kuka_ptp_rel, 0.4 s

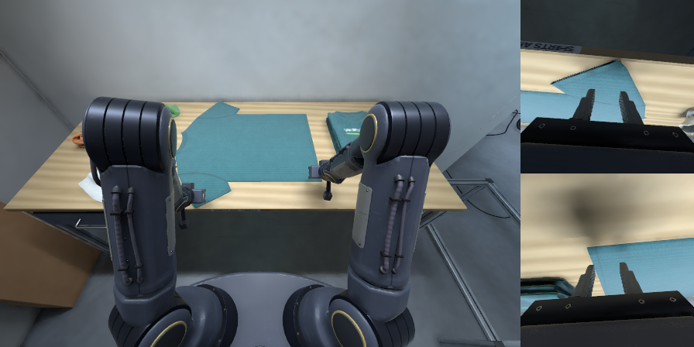R joints -20 43 -34 110 -50 -8 46, 561 -238 853, 57 0 -82, 0 100 0, 40. L joints -34 42 -53 131 -39 -25 37, 459 247 853, 57 0 -82, 0 100 0, 40. Torso joints 499. Base. Head 0 52. Camera 48 0 1506, 62 0 -79, 0 -100 0

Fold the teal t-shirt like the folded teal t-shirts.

R: PTP_REL {A1 -0.70, A2 1.17, A3 -1.50, A4 0.11, A5 0.97, A6 -1.81, A7 -0.27}
L: PTP_REL {A1 0.37, A2 0.93, A3 0.14, A4 -0.06, A5 0.49, A6 -0.84, A7 -0.15}
